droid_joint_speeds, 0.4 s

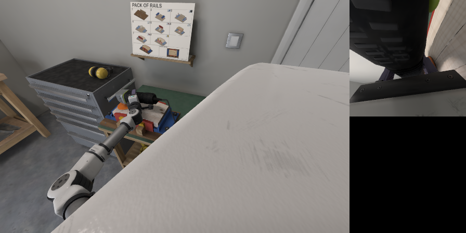R joints -6 68 86 84 13 -37 2, 859 -485 186, 76 -65 -9, -14 -3 -99, 61. Torso joints 667. Base. Head -52 42. Camera 223 -66 665, 46 -58 -67, -79 -62 0

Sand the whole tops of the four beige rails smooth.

[0.01, -0.04, 0.02, 0.12, 0.11, -0.12, 0.00, 0.54, 0.001, 0.000, 0.000, 0.000, 0.00, 0.00]
